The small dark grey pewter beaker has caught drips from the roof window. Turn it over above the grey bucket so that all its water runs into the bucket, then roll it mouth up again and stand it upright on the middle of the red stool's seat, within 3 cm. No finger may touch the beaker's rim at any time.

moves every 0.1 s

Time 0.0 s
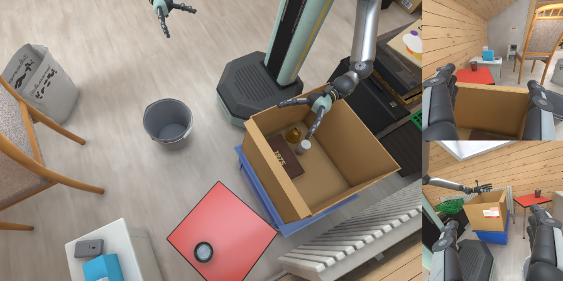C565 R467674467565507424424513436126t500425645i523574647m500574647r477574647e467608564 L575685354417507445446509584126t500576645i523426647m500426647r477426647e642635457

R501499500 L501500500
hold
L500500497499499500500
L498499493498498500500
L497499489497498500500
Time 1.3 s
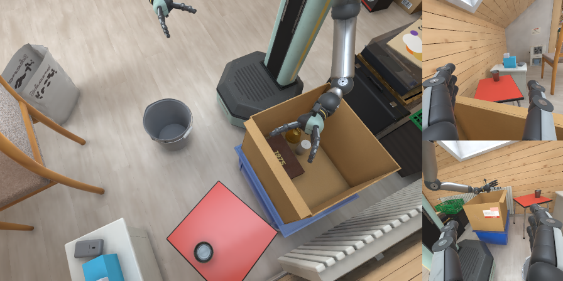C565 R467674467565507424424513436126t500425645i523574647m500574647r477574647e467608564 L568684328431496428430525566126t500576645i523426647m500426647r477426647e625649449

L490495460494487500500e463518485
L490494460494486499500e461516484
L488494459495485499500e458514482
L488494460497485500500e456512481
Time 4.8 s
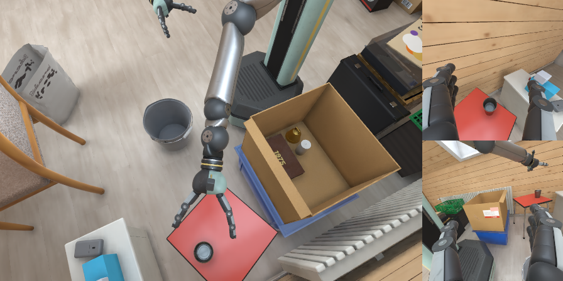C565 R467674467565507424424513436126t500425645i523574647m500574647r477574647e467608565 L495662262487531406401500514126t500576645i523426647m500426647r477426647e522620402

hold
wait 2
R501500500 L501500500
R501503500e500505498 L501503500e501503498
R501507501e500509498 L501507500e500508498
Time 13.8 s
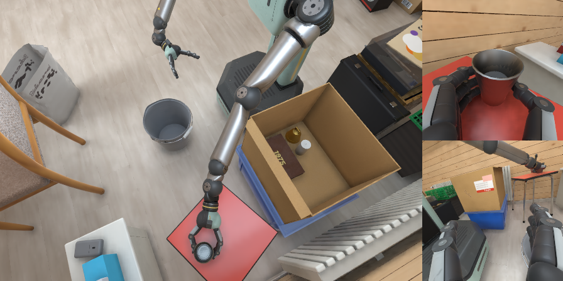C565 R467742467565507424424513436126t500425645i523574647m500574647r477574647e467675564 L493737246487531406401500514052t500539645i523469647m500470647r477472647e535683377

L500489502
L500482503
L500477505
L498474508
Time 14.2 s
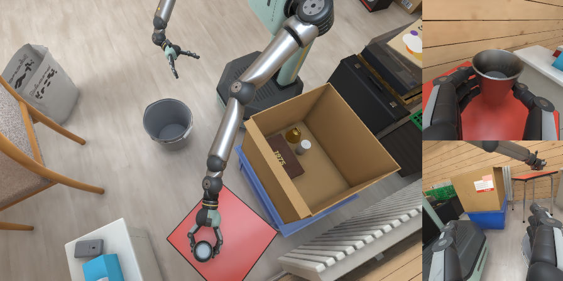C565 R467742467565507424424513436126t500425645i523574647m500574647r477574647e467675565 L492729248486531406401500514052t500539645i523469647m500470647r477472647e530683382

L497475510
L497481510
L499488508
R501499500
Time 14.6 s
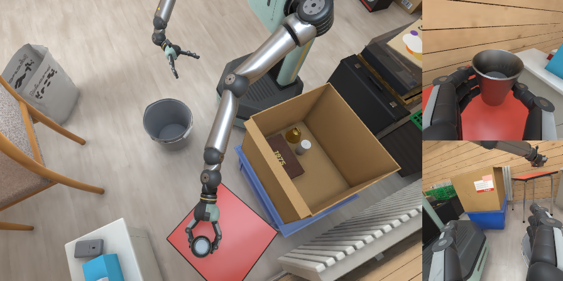C565 R467742467565507424424513436126t500425645i523574647m500574647r477574647e467675565 L491723251486531406401500514052t500539645i523469647m500470647r477472647e524681390

hold
Li500514497
hold
hold
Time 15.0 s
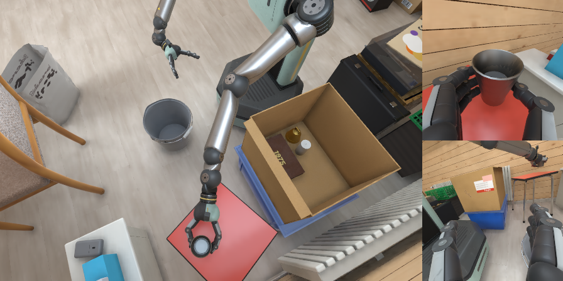C565 R467742467565507424424513436126t500425645i523574647m500574647r477574647e467675565 L491723251487531406401500514052t500539645i523469647m500470647r477472647e524681390

Le504505498
Le509512498
L500498501e512515497
Le513514496
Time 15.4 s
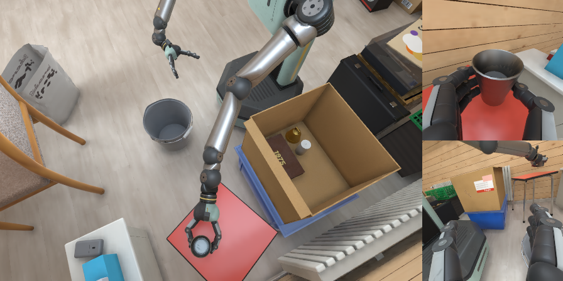C565 R467742467565507424424513436126t500425645i523574647m500574647r477574647e467675565 L491723251487531406401500514052t500539645i523469647m500470647r477472647e527686390

Le513513495
Le513512494
Le514511493
Le515509492
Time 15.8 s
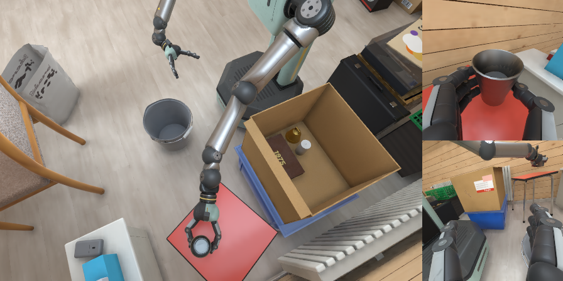C565 R467742467565507424424513436126t500425645i523574647m500574647r477574647e467675565 L491723251487531406401500514052t500539645i523469647m500470647r477472647e533691388

Le515509491
Le515508491
L500498500500501500500e515506490
Le515505490
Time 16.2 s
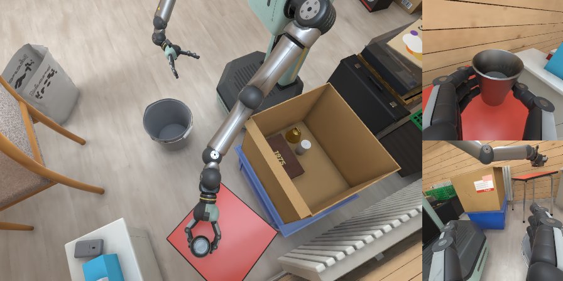C565 R467742467565507424424513436126t500425645i523574647m500574647r477574647e467675565 L491723251486531406401500514052t500539645i523469647m500470647r477472647e540695384

L500498501e514504490
L498499504e507501495
L494498507
L488498512
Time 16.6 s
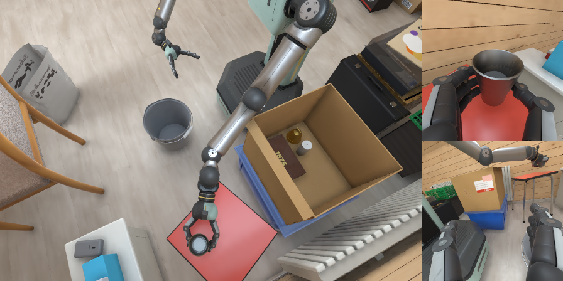C565 R467742467565507424424513436126t500425645i523574647m500574647r477574647e467675565 L490723252486531406401500514052t500539645i523469647m500470647r477472647e543697383

L483497517
L477497522500502500500
L473497527500503500500
L470498532500504501500
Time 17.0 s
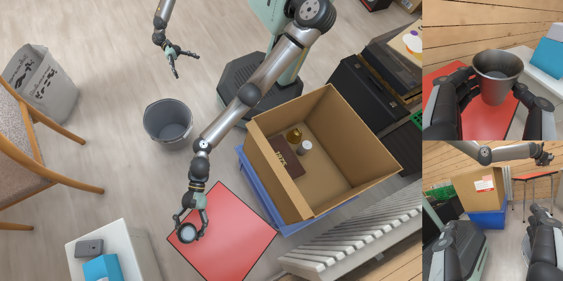C565 R467742467565507424424513436126t500425645i523574647m500574647r477574647e467675565 L478722263483531407402500518052t500539645i523469647m500470647r477472647e539697388

L467499537500505501500
L467499540499507500500
L468499541499508500500
L469499542500510500500e501512522
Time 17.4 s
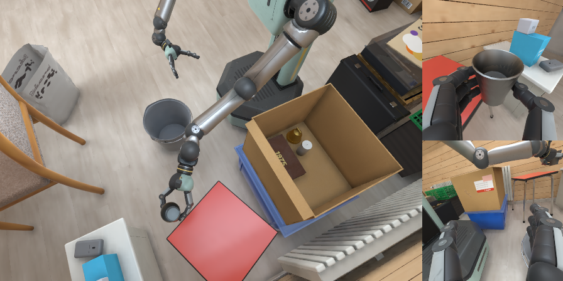C565 R467742467565507424424513436126t500425645i523574647m500574647r477574647e467675565 L462723281473531409404500529052t500539645i523469647m500470647r477472647e536701399

L471499543500511500500e504513521
L474500544500511500500e505513522
L474501546500512500500e508513522
L477502545500512501500e512514518
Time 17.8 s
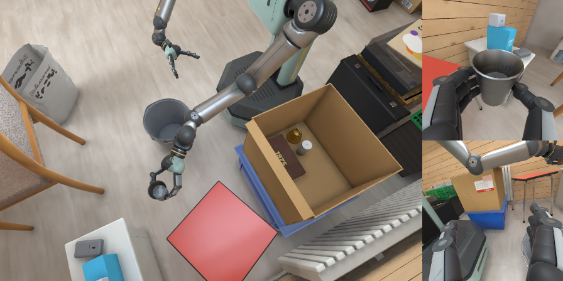C565 R467742467565507424424513436126t500425645i523574647m500574647r477574647e467675565 L450724301457531415411500545052t500539645i523469647m500470647r477472647e539708409

L479503547500513501500e513514519
L481503547500513500500e513513520
L482504549500513500500e513511521
L485505549500513500500e515511521
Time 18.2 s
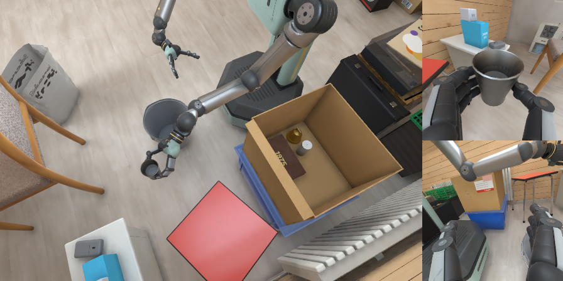C565 R467742467565507424424513436126t500425645i523574647m500574647r477574647e467675565 L441726322442531425421500562052t500539645i523469647m500470647r477472647e545714419

L488506550500513501500e516511520
L490507549500513501500e518511517
L492509549500513500500i500515496e523511508
L494513549500512500500e524511507
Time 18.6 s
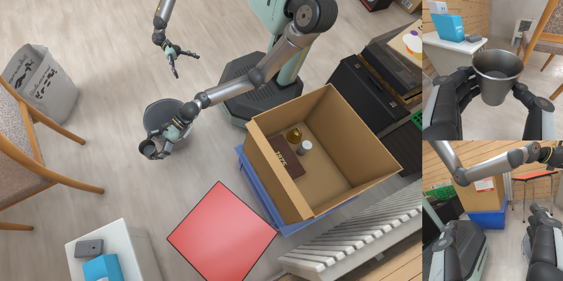C565 R467742467565507424424513436126t500425645i523574647m500574647r477574647e467675565 L436730345428531438435500576052t500539645i523469646m500470647r477472647e554719426

L496517549500511501500e521509512
L498519547500510501500e521508507
L500523546500510500500e523507502
L502525544500509500500e520506505
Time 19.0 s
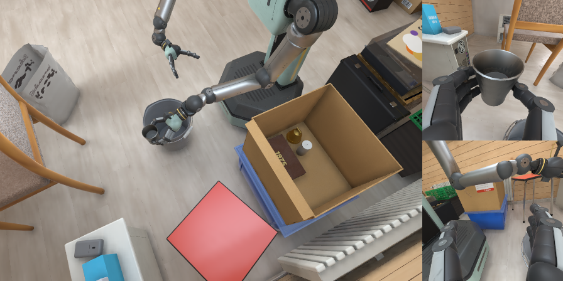C565 R467742467565507424424513436126t500425645i523574647m500574647r477574647e467675565 L435740366420531449447500585052t500539645i523469646m500470647r477472647e564722429

L503525545499508500500
L503523546494508499500
L505521544489508498500
L506519541485507498500
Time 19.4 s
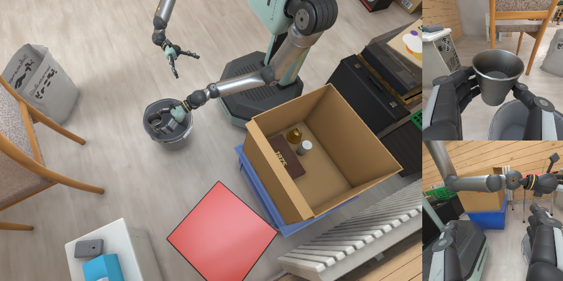C565 R467742467565507424424513436126t500425645i523574647m500574647r477574647e467675564 L436750386415527456457512590052t500539645i523469646m500470647r477472647e572724435

L507516538484506498500
L507514537485505497500
L507512535488503498500e506501503
L506508527493502499500e504501497
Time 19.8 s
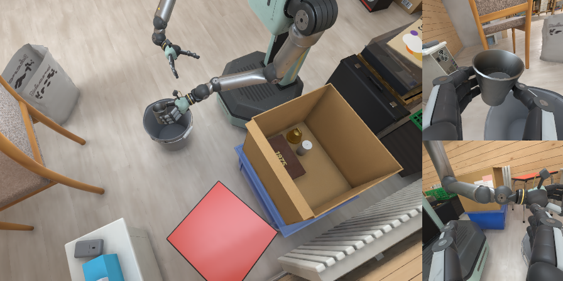C565 R467742467565507424424513436126t500425645i523574647m500574647r477574647e467675564 L439757402413521456464532588052t500540645i523469646m500470647r477472647e576725438

L505506517496501499500e502500498
L503502509494501498500e499500498
L501500505489503496500
L501499501485503494500
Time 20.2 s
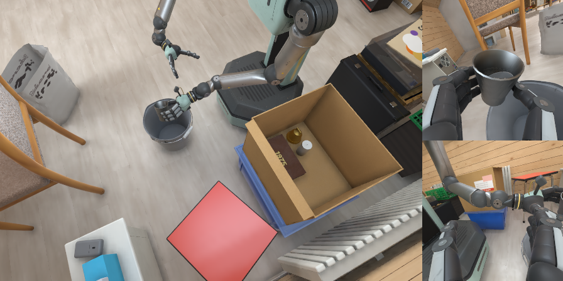C565 R467742467565507424424513436126t500425645i523574647m500574647r477574647e467675564 L440758405412520456468545584052t500540645i523469646m500470647r477472646e577725436

L501499500484503494500
L500498500483504495500
L500499499483503496500e497500496
L501499500483503496500
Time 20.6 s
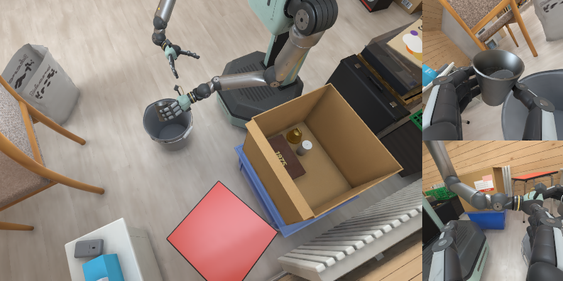C565 R467742467565507424424513436126t500425645i523574647m500574647r477574647e467675564 L440758405412515455476567570052t500540645i523469646m500471647r477472646e576725434

L501499500483503496500
L501499499482502497500
L500499500482502497500
L500499500482501497500
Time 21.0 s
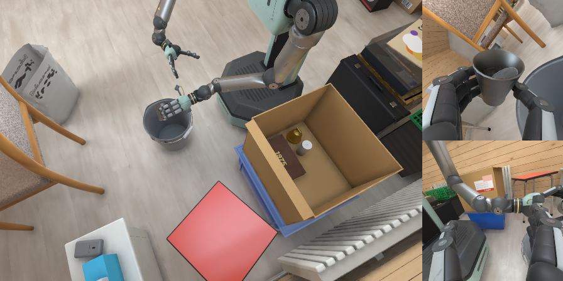C565 R467742467565507424424513436126t500425645i523574647m500574647r477574647e467675564 L440758405411508455483585550052t500540645i523469646m500471646r477472646e575725431

L501499500482501497500
L501499500482501496500
L501499500482501496500
L501500500482500496500
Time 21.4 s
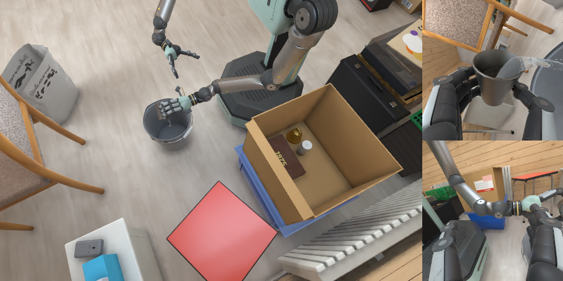C565 R467742467565507424424513436126t500425645i523574647m500574647r477574647e467675564 L440758405411501455489596524052t500540645i523469646m500471646r477472646e573725429

L500499500482500496500
L500498501483500496500
L501499499483499495500i500513497
L501500500483499494500
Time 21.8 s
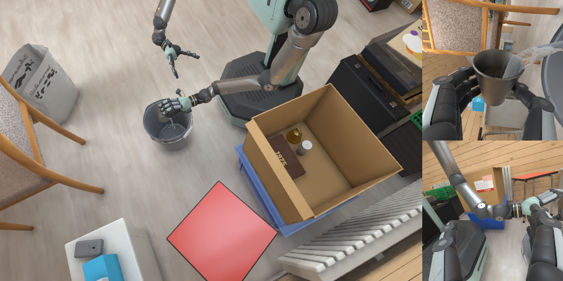C565 R467742467565507424424513436126t500425645i523574647m500574647r477574647e467675564 L440758405411495455496600497052t500540645i523469646m500471646r477472646e570724427

L500499500483499493500
L500499500480499490500
L501499500475499488500
L501499499470498486500
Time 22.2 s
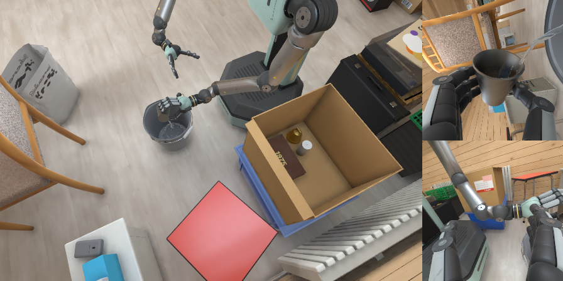C565 R467742467565507424424513436126t500425645i523574647m500574647r477574647e467675564 L440758405411495455510594469052t500540645i523469646m500471646r477472646e568723425

L500499499467498484500e491497488
L500498500465498482500
L501498500463498481500
L501499500463498482500
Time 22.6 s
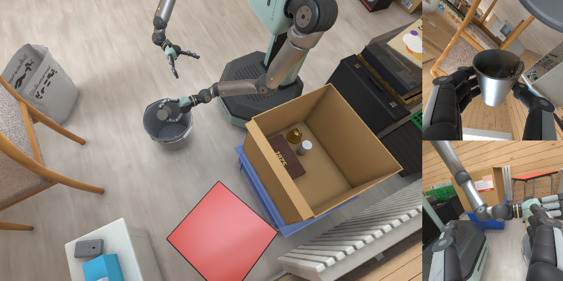C565 R467742467565507424424513436126t500425645i523574647m500574647r477574647e467675565 L440758405411495455536553423052t500540645i523469646m500471646r477472646e565722420

L500499500466498484500
L500499500470498486500
L501498500476499488500
L501498500483499491500
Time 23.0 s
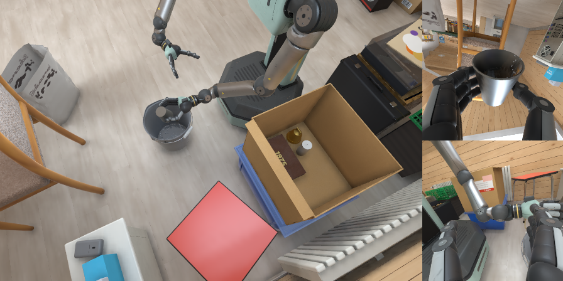C565 R467742467565507424424513436126t500425645i523574647m500574647r477574647e467675565 L440758405411495455544508411052t500540645i523469646m500471646r477472646e563721417

L500498500489499495500
L500499500495500498500
L501499500
L501499500500500500500
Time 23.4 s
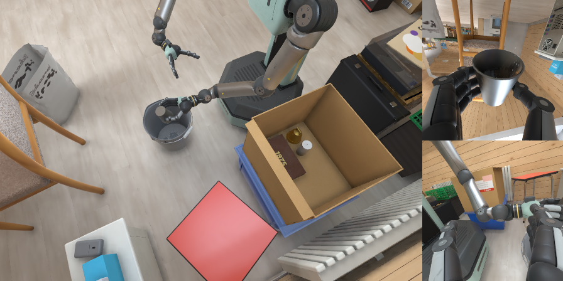C565 R467742467565507424424513436126t500425645i523574647m500574647r477574647e467675565 L440758405411495455545500411052t500540645i523469646m500471646r477472646e562721416

hold
hold
hold
hold
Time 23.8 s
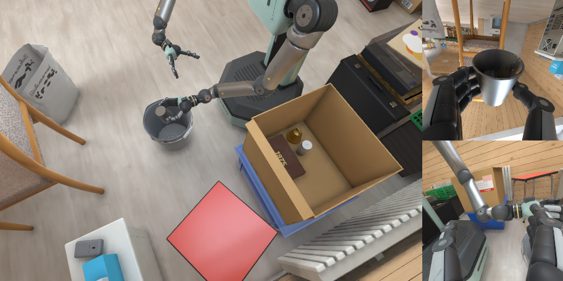C565 R467742467565507424424513436126t500425645i523574647m500574647r477574647e467675565 L440758405411495455545500411052t500540645i523469646m500471646r477472646e562721417

hold
hold
hold
hold
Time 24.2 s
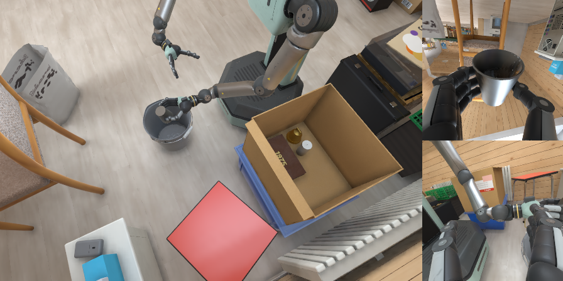C565 R467742467565507424424513436126t500425645i523574647m500574647r477574647e467675565 L440758405411495455545500411052t500540645i523469646m500471646r477472646e562721417

hold
hold
hold
hold
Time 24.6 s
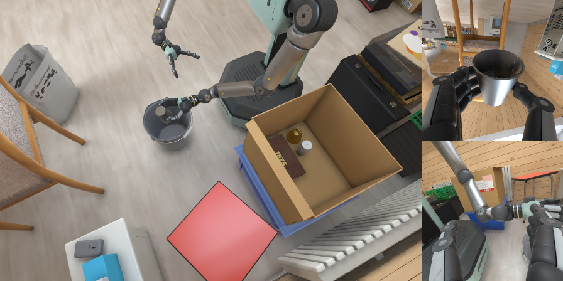C565 R467742467565507424424513436126t500425645i523574647m500574647r477574647e467675565 L440758405411495455545500411052t500540645i523469646m500471646r477472646e562721417

hold
hold
hold
hold
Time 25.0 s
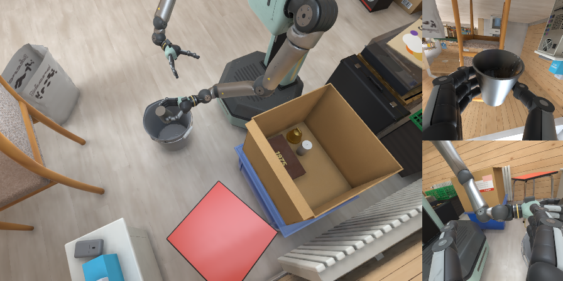C565 R467742467565507424424513436126t500425645i523574647m500574647r477574647e467675565 L440758405411495455545500411052t500540645i523469646m500471646r477472646e562721417

hold
hold
hold
hold
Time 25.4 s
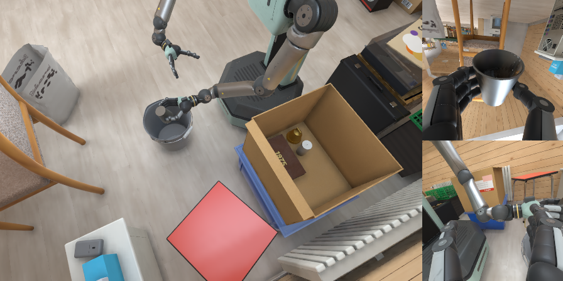C565 R467742467565507424424513436126t500425645i523574647m500574647r477574647e467675565 L440758405411495455545500411052t500540645i523469646m500471646r477472646e562721417

Le493497495
Le490495492
Le490495492
Le490495493
